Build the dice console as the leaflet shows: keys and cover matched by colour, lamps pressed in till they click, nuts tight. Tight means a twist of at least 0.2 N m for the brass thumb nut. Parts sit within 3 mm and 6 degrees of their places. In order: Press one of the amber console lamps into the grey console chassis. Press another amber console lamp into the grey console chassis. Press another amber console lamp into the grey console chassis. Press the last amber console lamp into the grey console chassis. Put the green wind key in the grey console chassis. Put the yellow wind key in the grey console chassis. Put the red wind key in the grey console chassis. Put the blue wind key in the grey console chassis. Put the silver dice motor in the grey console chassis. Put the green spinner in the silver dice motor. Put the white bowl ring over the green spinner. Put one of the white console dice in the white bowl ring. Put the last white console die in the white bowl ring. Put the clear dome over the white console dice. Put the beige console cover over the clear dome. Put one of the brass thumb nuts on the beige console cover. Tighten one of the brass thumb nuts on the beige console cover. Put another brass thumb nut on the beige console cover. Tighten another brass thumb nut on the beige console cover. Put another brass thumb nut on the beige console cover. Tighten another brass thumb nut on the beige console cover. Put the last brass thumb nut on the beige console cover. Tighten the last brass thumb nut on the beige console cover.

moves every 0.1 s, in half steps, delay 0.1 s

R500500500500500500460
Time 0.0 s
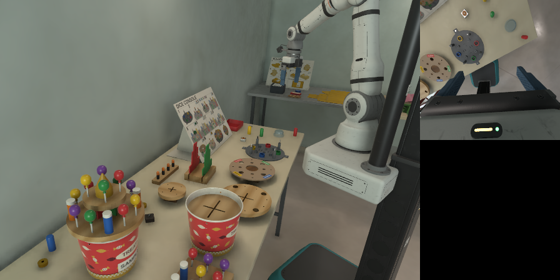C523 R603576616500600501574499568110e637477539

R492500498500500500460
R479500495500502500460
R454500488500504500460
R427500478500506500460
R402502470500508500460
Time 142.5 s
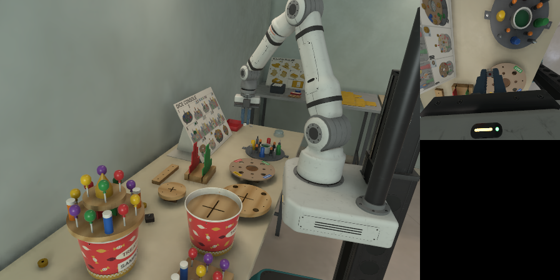C523 R549617574499600500598501481013e579496513

R597552569500520498500
R590568563500518498500
R579582557500514498500
R558588544502510498500
R539588529502508500500
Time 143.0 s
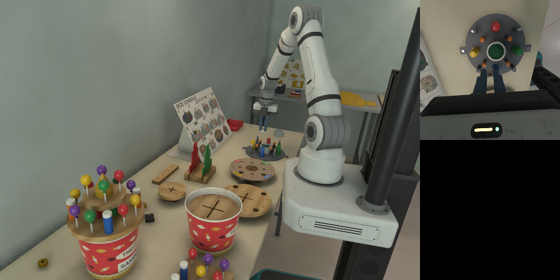C523 R573632591500600500594500465013e586505530

R521570515
R509546506
R502522500
R500508500
hold
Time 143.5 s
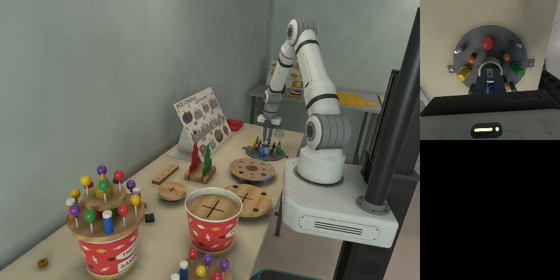C523 R579648595500600500592500462013e588514541

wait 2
R500502500
R500504500
R500504500
R500504500
R500504500
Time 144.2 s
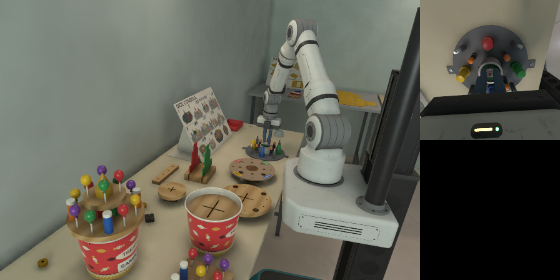C523 R579648595500600500592500462013e588514541

R500504500
R500506500
R500508500
R500510500
R500512500
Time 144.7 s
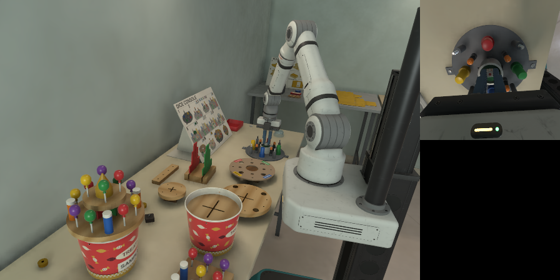C523 R579650595500600500592500462013e587515542

R500508500
R500504500
hold
hold
R500502500498500498510
R500502500498500498508
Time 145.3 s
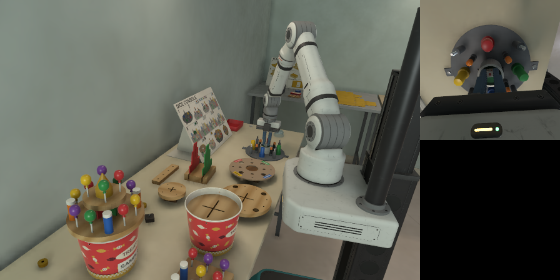C523 R579651595500600501592501462013e587516543

R500502500500502500500
hold
R500500500500500500500
R498490498
R494476490500494500500
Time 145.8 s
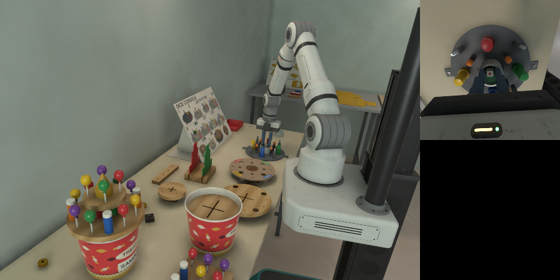C523 R579651595500600501592500461021e587516543

R482466471500484500500
R466464451500472500505
R452466432500462500500
R443470417500454500500
R438472410500450500500
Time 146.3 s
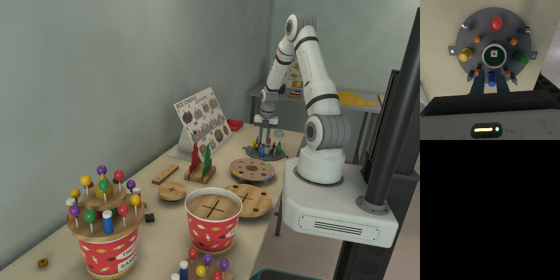C523 R572644586500600501598500479025e584508534

R436476410498450500500
R436478412498450500500
R435480414500450500500
R434480411500450500500
R432482411498448502500
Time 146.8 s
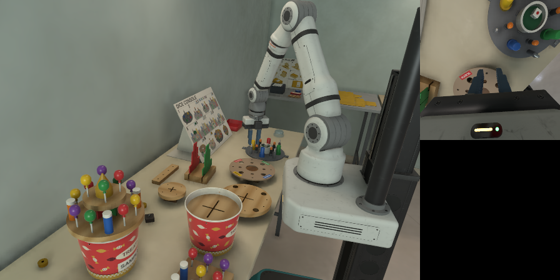C523 R555638562501600501597499524026e576499518

R431486413498448502500
R431488413498450500500
R432488411500452500500
R434490409500452502500
R434492409498450502500
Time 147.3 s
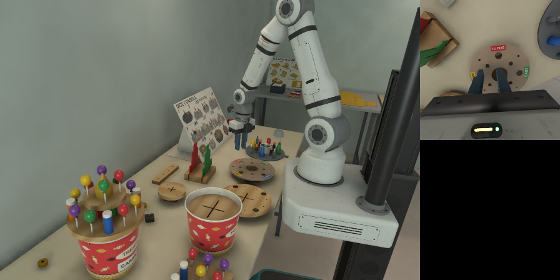C523 R537634539501600501576499565026e568495503

R437494408498450500500
R438496404498450500500
R440500402498452502500
R442504403498452502500
R446510404500450502500
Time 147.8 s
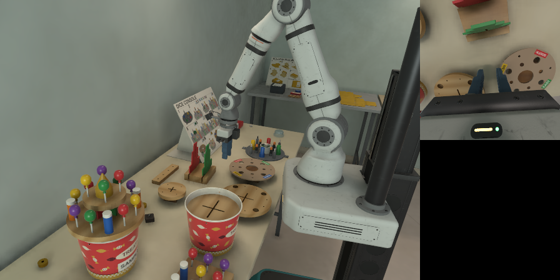C523 R521632514501600501540499592026e561493491

R448520402500450502500
R452532405498454502500
R460546421498460500500
R470556442498470500500
R483550467498484500500
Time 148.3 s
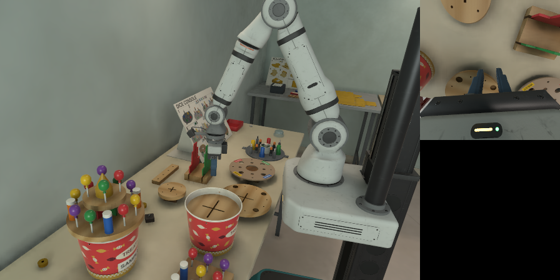C523 R508639489500600501498499600026e549498480

R492536488500494502500
R498518498500498502500
hold
hold
hold
